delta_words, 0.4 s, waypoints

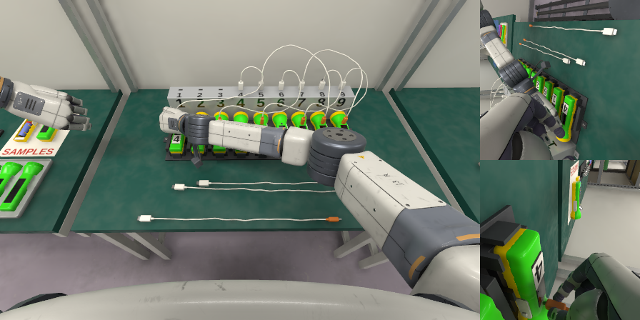R -210 532 534, -3 58 82, -100 -4 -1, 0, tips 14 38 124, 16 59 126, 7 45 62, -10 43 56, -22 42 51. L -401 388 388, -1 80 60, -93 -22 28, 13, tips 15 -27 124, 16 -67 125, 6 -43 74, -10 -41 66, -21 -39 59. Base. Head 0 55. Camera 605, 0 82 57, 100 0 0

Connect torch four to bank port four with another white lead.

R right 4 down 11 away 4 tipleft 1t504518493i503480492m500500500r500499500l500500500 L down 1 away 1 tipaway 0 open 1t500500500i500500500m500500500r500500500l500500500 B500500500
